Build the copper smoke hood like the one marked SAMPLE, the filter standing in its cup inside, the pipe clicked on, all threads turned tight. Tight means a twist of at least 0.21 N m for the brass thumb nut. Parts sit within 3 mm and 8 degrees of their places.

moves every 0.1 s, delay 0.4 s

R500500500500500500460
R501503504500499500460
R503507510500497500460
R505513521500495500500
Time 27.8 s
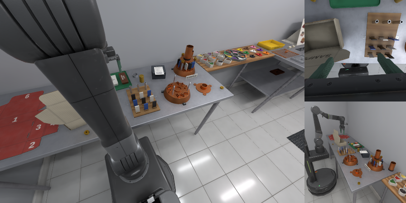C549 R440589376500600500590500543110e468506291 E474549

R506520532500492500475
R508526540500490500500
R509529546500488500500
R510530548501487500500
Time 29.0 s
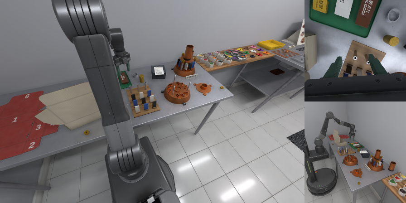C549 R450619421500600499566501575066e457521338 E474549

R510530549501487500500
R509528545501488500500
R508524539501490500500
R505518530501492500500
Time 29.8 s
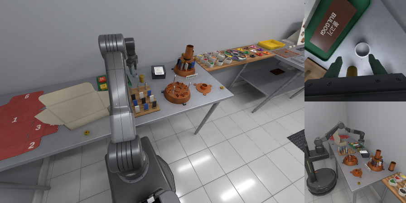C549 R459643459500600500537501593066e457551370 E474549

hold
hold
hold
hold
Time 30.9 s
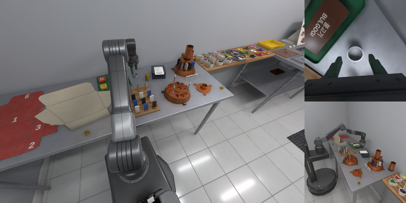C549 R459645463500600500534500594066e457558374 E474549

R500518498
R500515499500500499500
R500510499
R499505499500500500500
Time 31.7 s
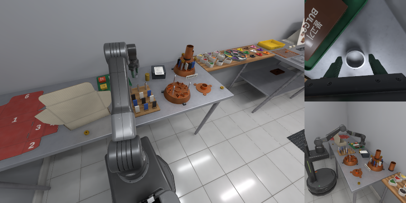C549 R459655463500600500534500594066e457562376 E474549

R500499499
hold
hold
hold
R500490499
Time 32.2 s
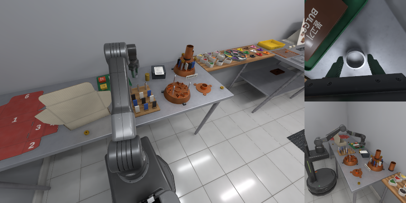C549 R459655463500600500534500594049e457562377 E474549

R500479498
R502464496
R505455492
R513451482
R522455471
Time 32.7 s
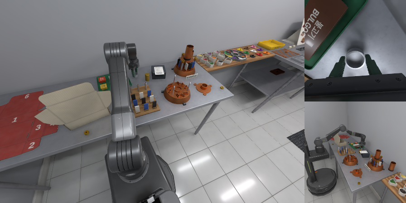C549 R460651463500600500534500594049e457560375 E474549

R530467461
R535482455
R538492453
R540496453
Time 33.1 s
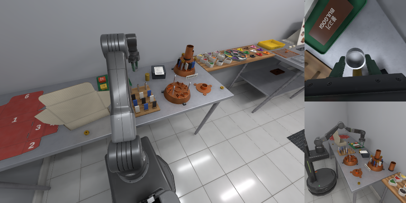C549 R464634458500600500534500594049e459551370 E474549

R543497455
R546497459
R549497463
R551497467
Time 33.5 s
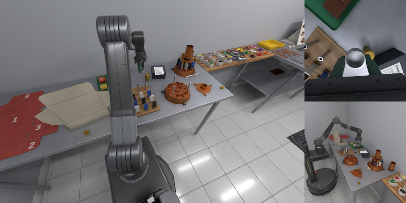C549 R481626436500600500534500594049e469530352 E474549

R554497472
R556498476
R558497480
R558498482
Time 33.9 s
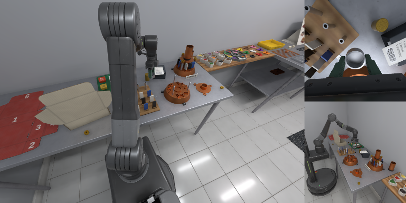C549 R500626421500600500534500594049e476524344 E474549

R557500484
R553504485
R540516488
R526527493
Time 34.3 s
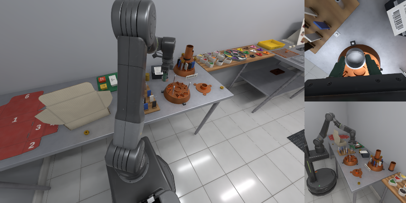C549 R525625412500600500534500594049e486522339 E474549

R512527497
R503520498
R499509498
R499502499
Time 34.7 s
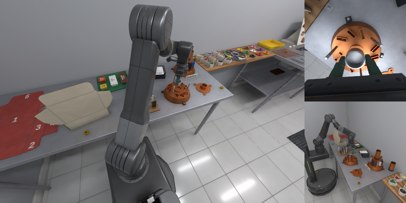C549 R545630406500600500534500594049e497525340 E474549

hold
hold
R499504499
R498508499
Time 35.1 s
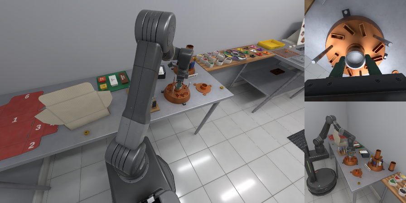C549 R547638406500600500534500594049e500528343 E474549

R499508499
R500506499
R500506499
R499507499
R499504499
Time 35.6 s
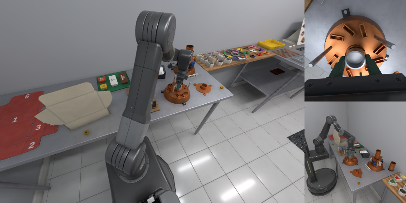C549 R547640406500600500534500594049e500529345 E474549

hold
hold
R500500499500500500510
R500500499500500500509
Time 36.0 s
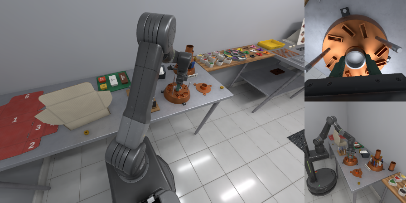C549 R547643405500600500534500594049e501530346 E474549

hold
hold
R499499499
hold
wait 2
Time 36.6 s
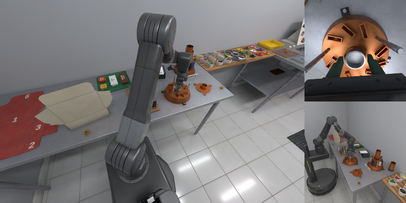C549 R547643406500600500534500594058e501531346 E474549

R500490499
R500479499
R499464499
R498454500
R493451502
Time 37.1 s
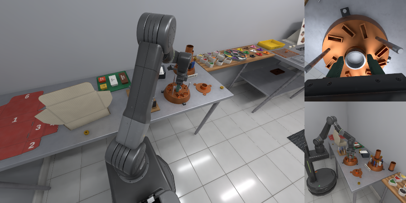C549 R547643405500600500534500594058e501530346 E474549

R486458506500500500497
R473476514
R460494521
R452506525
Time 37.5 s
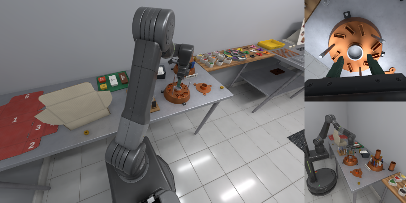C549 R547629406500600500534500594058e498526340 E474549

R448513527
R446516527
R446515527
R447515527
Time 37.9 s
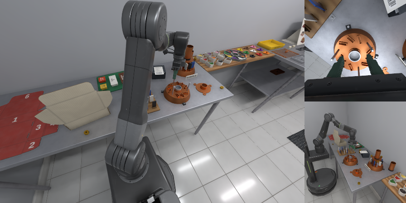C549 R533618413500600500534500594055e489523340 E474549

R447515527
R447515527
R448514526
R452513524
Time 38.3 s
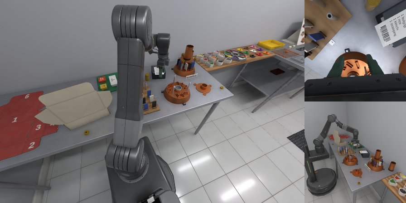C549 R513624424501600499534500594055e482526346 E474549

R458511521
R469508515
R480505509
R491501504
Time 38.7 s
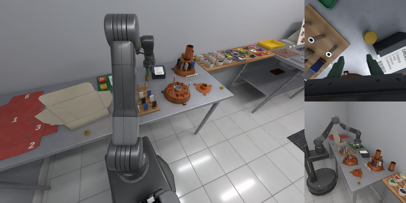C549 R487632438501600499534501594055e470535357 E474549

R498500500
hold
hold
R506501502
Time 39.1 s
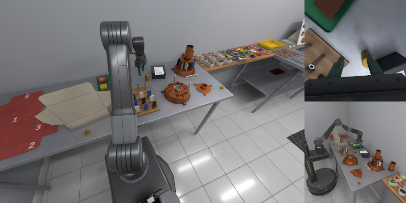C549 R476636444500600499534500594055e466539360 E474549

R514504505
R523508509
R527510511
R521515509
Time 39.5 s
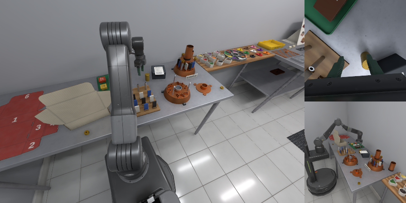C549 R476636445500600500534500594055e466539361 E474549

R512519505
R504519501
R501515499
R500508498
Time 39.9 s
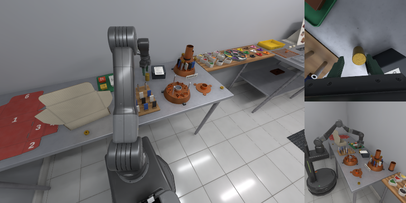C549 R486641450500600499534501594055e471545366 E474549

hold
R499498499
R499498499501500500497
R499499499501500500496
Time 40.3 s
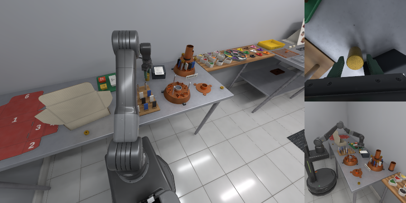C549 R488648450500600499534501594055e472548368 E474549

R500499499500500500500
hold
R500499499500500500497
hold
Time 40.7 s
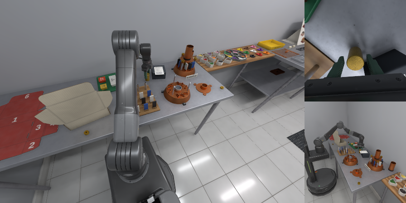C549 R488648450500600500534500594055e472547368 E474549

R499498499500500500497
hold
R499499499500500500497
hold
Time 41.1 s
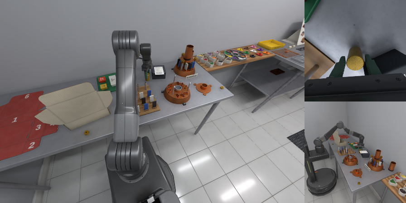C549 R488648450500600500534500594048e472548369 E474549

R500499499500500500497
hold
R500499498501500500497
hold
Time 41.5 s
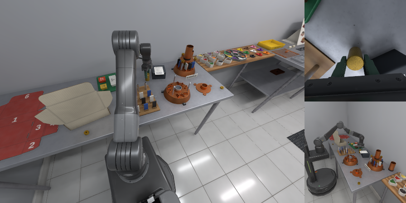C549 R487648450500600500534500594042e472548369 E474549

R499499499500500500500
R499499499500500500496
R500499499500500500508
R500499499
